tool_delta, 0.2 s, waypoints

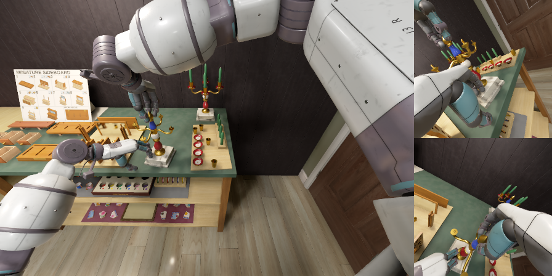R -230 318 531, 1 100 -1, 19 0 98, 22, tips 21 36 153, 34 78 155, 9 79 155. L -296 523 474, 26 93 26, -69 36 -63, 61, tips 22 -17 153, 30 -99 155, 6 -99 155. Base. Head -24 40. Camera 566, 0 63 77, 100 0 0

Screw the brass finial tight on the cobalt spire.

R501502502500501448502t500500500i500501500m500501499 L501506515495502500496t500501500i500500500m501507501 B500500500
